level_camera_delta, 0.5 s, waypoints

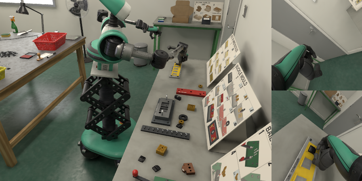R 356 719 1616, 0 100 1, 29 -1 96, 4, tips 17 33 106, 18 61 107, 6 43 74, -9 40 66, -21 39 60. L 193 602 1972, 35 90 27, -91 39 -12, 14, tips 17 -27 106, 17 -67 108, 6 -44 74, -10 -40 66, -21 -39 60. Base. Camera 731, 0 51 86, 100 1 0

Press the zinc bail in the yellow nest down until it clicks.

R500510500499495500501t500499501i500501500m500500500r500500500l500500500 L500500500500500500501t500500500i500499500m500500499r500500500l500500500
